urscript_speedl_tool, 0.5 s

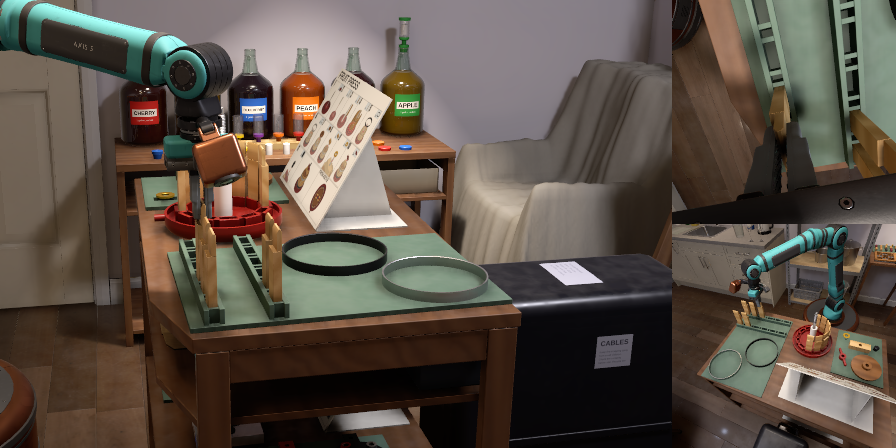R -209 447 1491, 0 100 0, 96 1 27, 7. Camera 594, 0 30 95, 100 -1 0

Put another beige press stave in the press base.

speedl(in_tool([0.109, 0.033, -0.072, -0.05, -0.02, -0.70]), a=5)
rq_move(255)
